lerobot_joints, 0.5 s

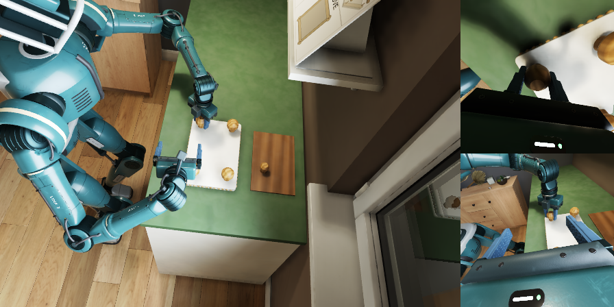R joints 29 34 -12 105 -71 86 -54, 425 -119 237, -7 95 -32, 100 8 2, 110. L joints 71 33 -85 94 75 -86 -66, 465 126 50, -1 -1 -100, 80 -60 -1, 44. Torso joints 373. Base. Camera 536 -688 1165, 4 52 -85, 99 9 11
{"right_j1.pos": 29.0, "right_j2.pos": 33.8, "right_j3.pos": -11.9, "right_j4.pos": 105.0, "right_j5.pos": -71.5, "right_j6.pos": 86.0, "right_j7.pos": -54.3, "right_grip.pos": 100, "left_j1.pos": 71.4, "left_j2.pos": 32.9, "left_j3.pos": -84.8, "left_j4.pos": 94.4, "left_j5.pos": 75.1, "left_j6.pos": -86.1, "left_j7.pos": -65.7, "left_grip.pos": 40, "t1.pos": 372.5, "forward.pos": 0.0, "left.pos": 0.0, "turn_left.pos": 0.0}

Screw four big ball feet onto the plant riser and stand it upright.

{"right_j1.pos": 29.2, "right_j2.pos": 33.5, "right_j3.pos": -12.1, "right_j4.pos": 105.0, "right_j5.pos": -71.0, "right_j6.pos": 85.3, "right_j7.pos": -54.1, "right_grip.pos": 100, "left_j1.pos": 71.7, "left_j2.pos": 33.1, "left_j3.pos": -85.6, "left_j4.pos": 94.6, "left_j5.pos": 75.0, "left_j6.pos": -85.3, "left_j7.pos": -77.6, "left_grip.pos": 31, "t1.pos": 371.9, "forward.pos": 0.0, "left.pos": 0.0, "turn_left.pos": 0.0}
